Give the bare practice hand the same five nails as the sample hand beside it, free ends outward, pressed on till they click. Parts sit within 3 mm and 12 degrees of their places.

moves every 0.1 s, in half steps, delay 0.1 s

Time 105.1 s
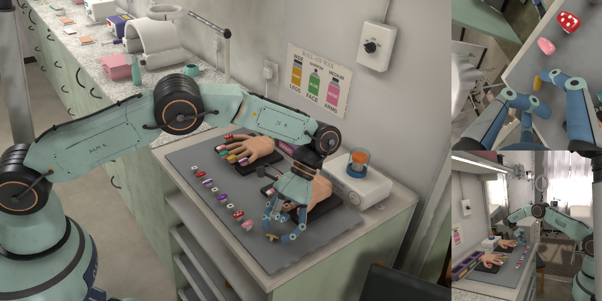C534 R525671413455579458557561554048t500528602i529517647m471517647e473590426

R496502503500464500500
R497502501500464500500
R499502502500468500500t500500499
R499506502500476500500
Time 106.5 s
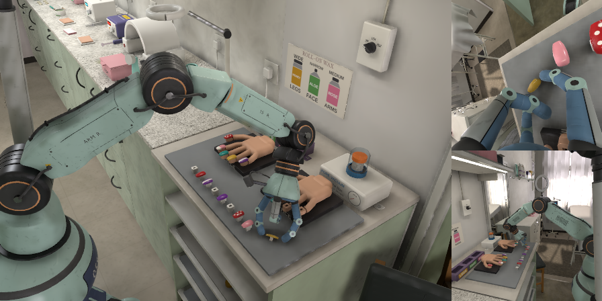C534 R525675413475579444532561572048t500528602i529517646m471517647e468581430

hold
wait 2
Rt500500499i497498501m503498500
hold
Rt500500501
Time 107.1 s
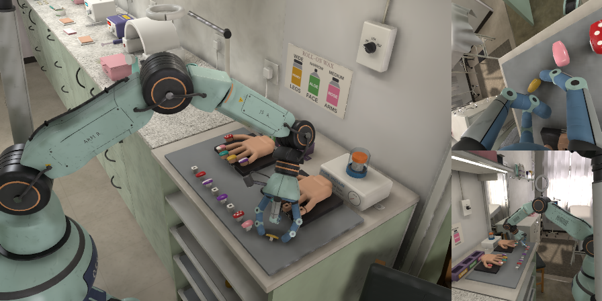C534 R525675413475579444532561572048t500528602i529517647m471517646e468581430

Rt500500501i497499500
Ri499500499
hold
Rt500500499
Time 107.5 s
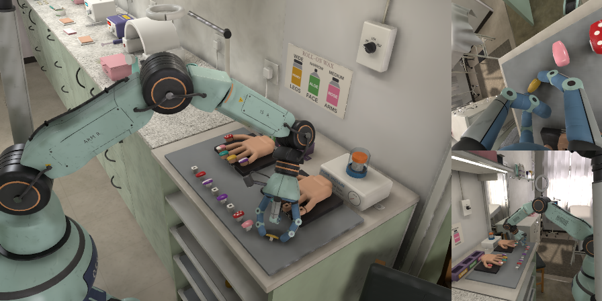C534 R525675413475579444532561572043t500528603i526515647m474515646e468581430

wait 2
R499500502
hold
R499502502
R500504500
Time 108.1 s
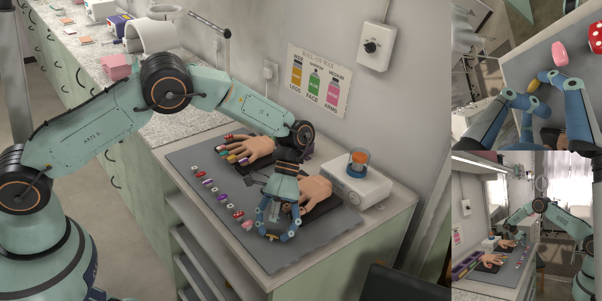C534 R525675413475579444532561572043t500528602i526515646m474515646e468581431

hold
hold
Ri500500501
Ri500501501
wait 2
Ri501502501
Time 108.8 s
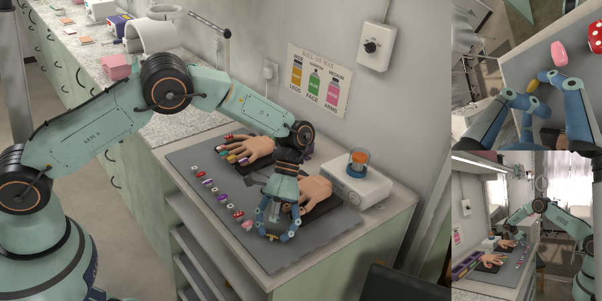C534 R525675413475579444532561572043t500528602i526515647m474515646e468581431

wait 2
Ri497499501m503498501
hold
Ri497499501m504498501
Rm505497499
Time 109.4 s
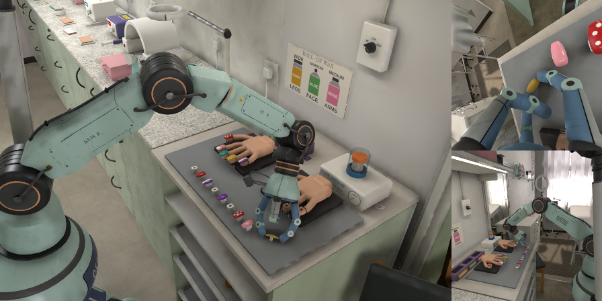C534 R525675413475579444532561572041t500528602i525514647m475514647e468581431

Ri498500500m504498499
Rm504498499
Ri498500500m506498498
Rm506497498
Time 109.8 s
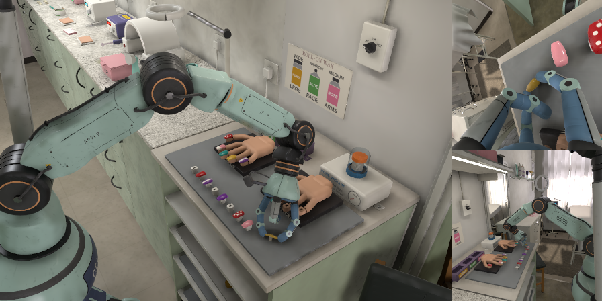C534 R525675413475579444532561572038t500528602i524513648m478512647e468581431

Rm507498498
hold
Rm506500499
Rm505501499
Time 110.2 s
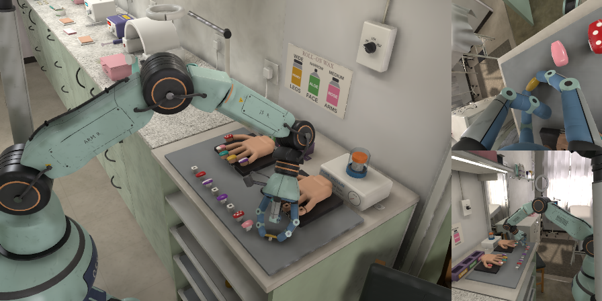C534 R525675413475579444532561572036t500528602i524513648m481510646e468581431

Rm505502499
Rm504502499
R500500500
Rm503501499
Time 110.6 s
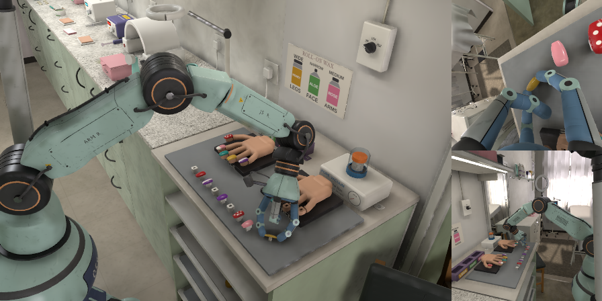C534 R525675413475579444532561572036t500528602i525512648m481512647e468581431

R500498500
hold
Rm499498500
Rm499496500
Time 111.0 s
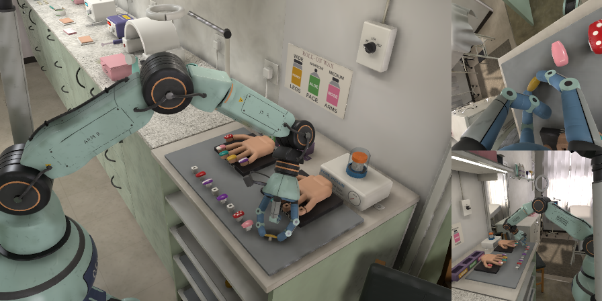C534 R525675413475579444532561572037t500528602i525513649m481513647e468581431

Ri497499500m499495499
hold
Rm503499499
Ri497499500m504502499
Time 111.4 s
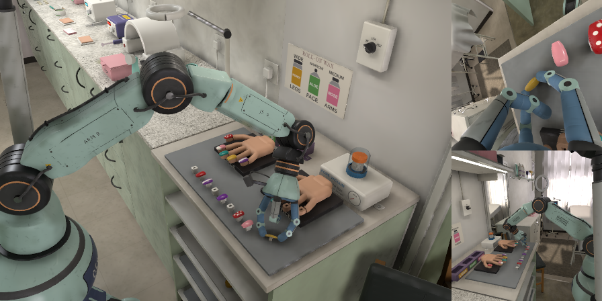C534 R525675413475579444532561572037t500528602i524513649m478508646e468581431

hold
hold
R500496500
R500490500
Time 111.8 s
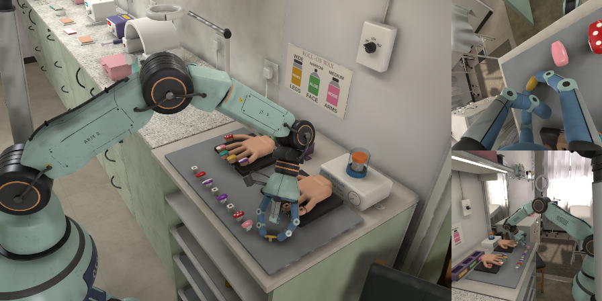C534 R525675413475579444532561572035t500528602i523512649m480510646e468581431

R500484500
R500484500m499501501
R500490500
hold
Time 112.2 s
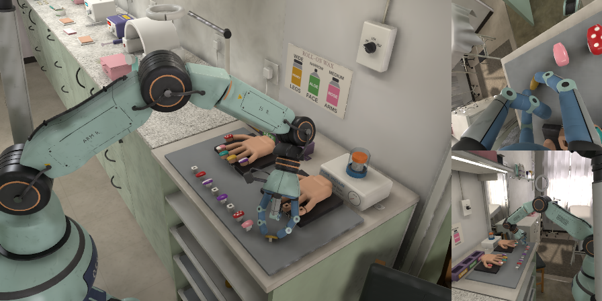C534 R525672413475579444532561572033t500528602i521512649m482511646e467580430

hold
hold
hold
hold
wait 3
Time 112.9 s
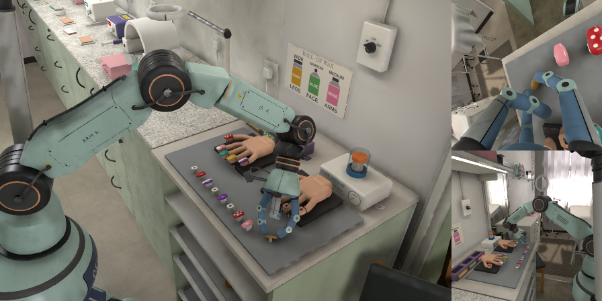C534 R525672413475579444532561572034t500528602i521512649m481511647e467580430

Ri503502499m497502499
hold
Rm496502500
Ri503502499m495503501
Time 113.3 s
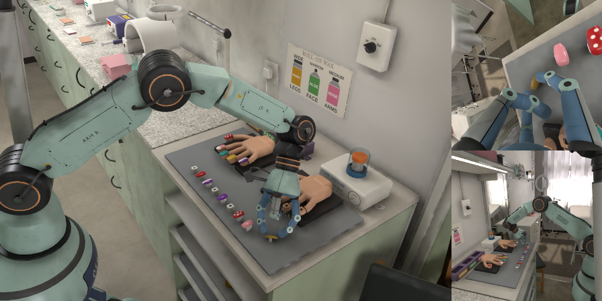C534 R525672413475579444532561572037t500528602i523513648m479513646e467580430

Ri503502499m495503501
Ri503502499m495502500
Ri503502499
hold
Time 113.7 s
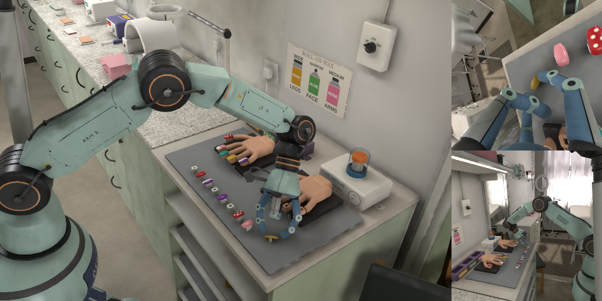C534 R525672413475579444532561572044t500528602i526515647m473515646e467580430

hold
hold
hold
R498500499503496499500
R497500496508492497500
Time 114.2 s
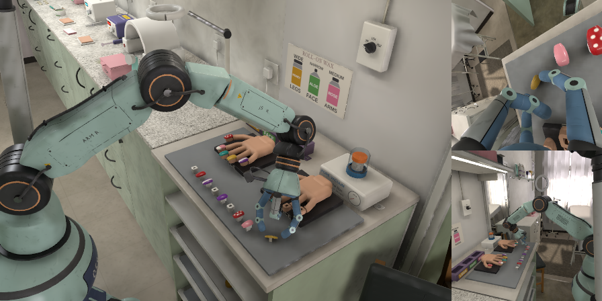C534 R525672413475579444531561573046t500528602i528516646m472516646e467580430

R496500495513490496500
R497502494519486494500
R497502494523482494500
R497502492524482492500
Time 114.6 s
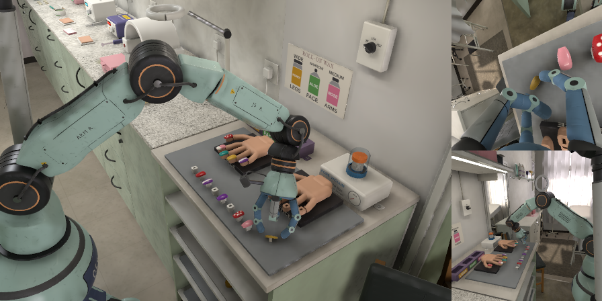C534 R525672412483586451526551582046t500528602i528516646m472516646e463574428

R497502494523484491500
R497502494521484495500
R497506496513490496500
R499512497508496497500
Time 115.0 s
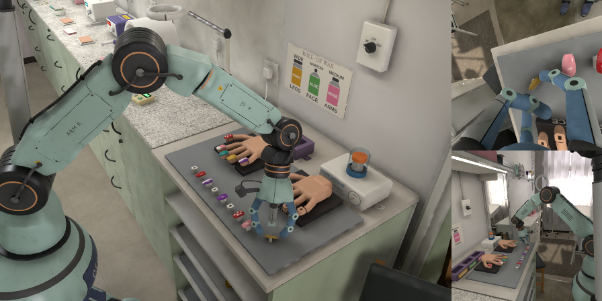C534 R524673411493593464518536591046t500528602i528516646m472516646e458566423

R501514498503498499500
R500514500
hold
R500502500
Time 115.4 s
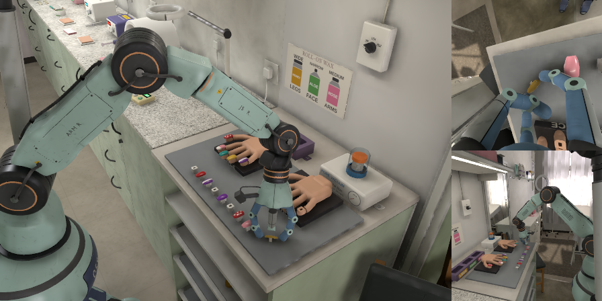C534 R524676411494594466517534592046t500528602i528516646m472516646e458566423

Ri500500501
hold
Ri499500501
hold
Ri500501501
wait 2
R501500498i501502501
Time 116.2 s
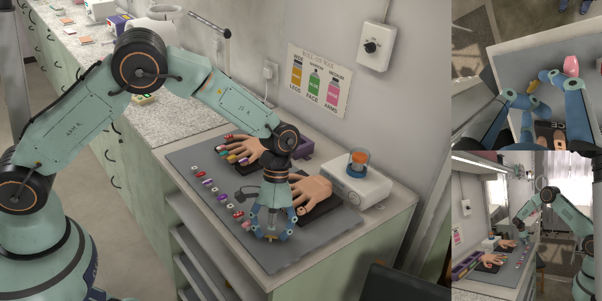C534 R524676411494594466517534592045t500528602i527516647m472516646e458566423

hold
R500500500i502502500
Ri502502499
hold
R500500500i502501499
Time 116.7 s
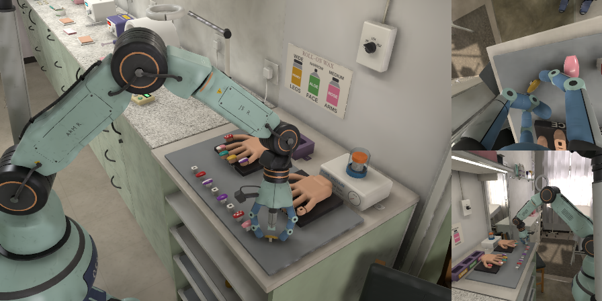C534 R524675411494594466517534592046t500528602i528517647m472516646e458566423

Ri500499500
Ri499499500
hold
hold
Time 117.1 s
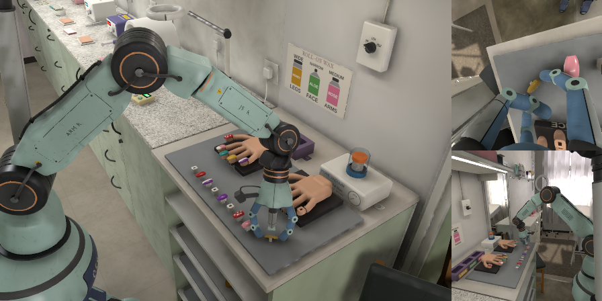C534 R524675411494594466517534592047t500528602i529517646m472516646e458566423

Ri496498500m503499500
hold
hold
hold
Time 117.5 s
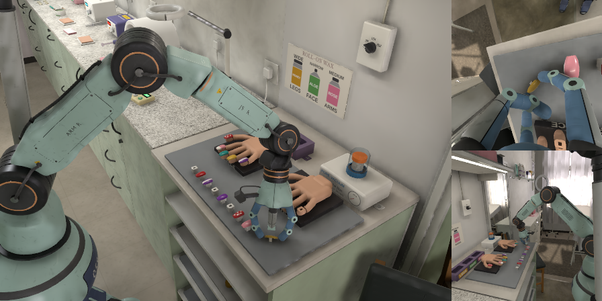C534 R524675411494594466517534592043t500528602i526515646m474515646e458566423

hold
hold
hold
hold
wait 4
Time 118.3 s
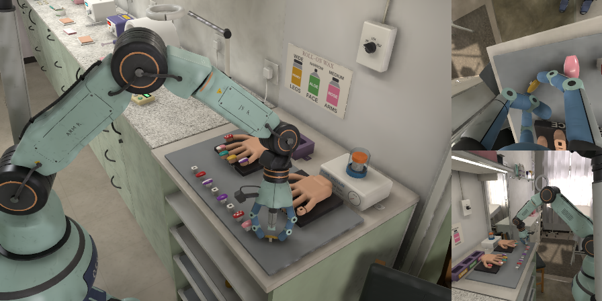C534 R524675411494594466517534592042t500528602i525515646m475515646e458566423

hold
hold
Ri497498501m503498501
hold
Ri497498500m503498500
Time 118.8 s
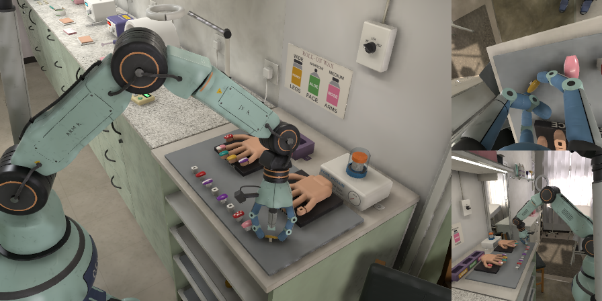C534 R524675411494594466517534592040t500528602i524514647m476514647e458566423

hold
Ri497498499m504498499
Ri496498499m505498499
Ri495498499m507498499
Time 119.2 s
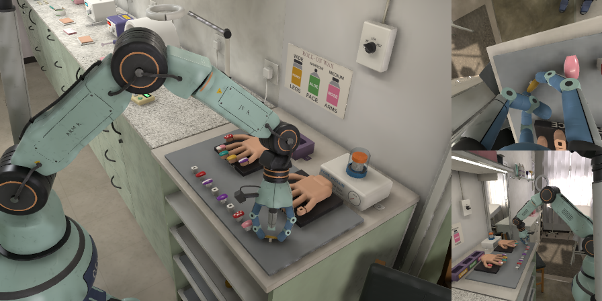C534 R524675411494594466517534592037t500528602i523512647m478512647e458566423

Ri494498499
Ri493499499m507500498
Ri492500498m506501498
hold
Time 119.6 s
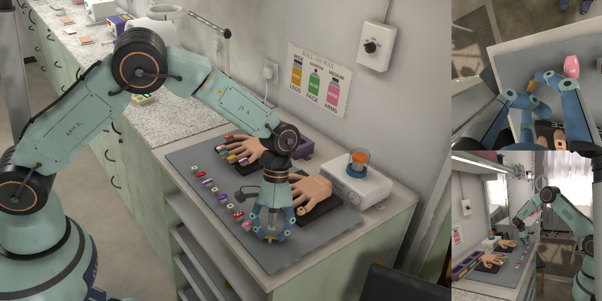C534 R524675411494594466517534592036t500528602i522511647m479512647e458566423

hold
hold
hold
R500498500
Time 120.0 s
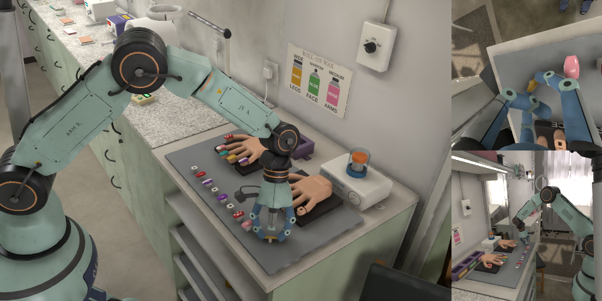C534 R524675411494594466517534592036t500528602i522512647m479513647e458566423

hold
R500498500
hold
hold
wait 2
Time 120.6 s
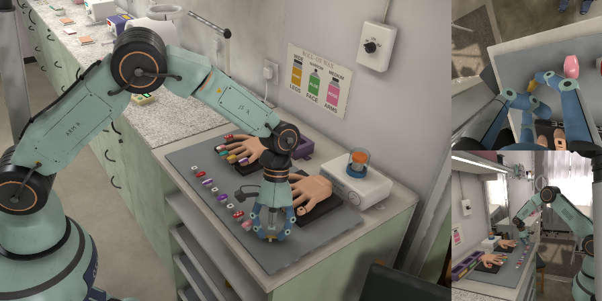C534 R524675411494594466517534592036t500528602i522512647m478513647e458566423

hold
hold
R500498500
R500494500
R500492500
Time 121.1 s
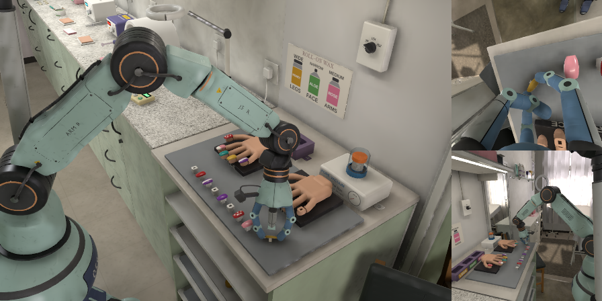C534 R524675411494594466517534592036t500528602i522512647m478513647e458566423

R500492500
hold
R500498500
hold
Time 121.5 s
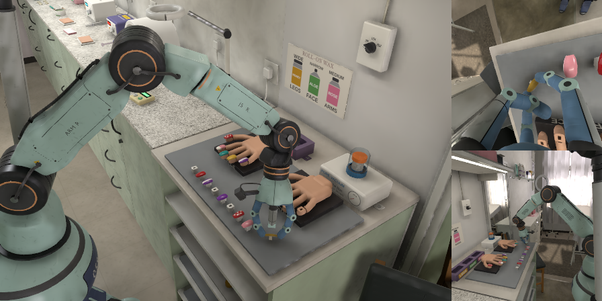C534 R524673411494594466517534592036t500528602i522512647m478513647e457565422

hold
hold
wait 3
R500494500
R500488500
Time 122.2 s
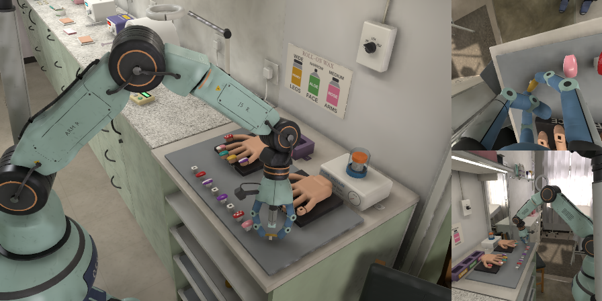C534 R524673411494594466517534592036t500528602i522512647m478513647e457565422

R499478502
R498470504500502500500
R495472506504512497500
R490480511509524496500
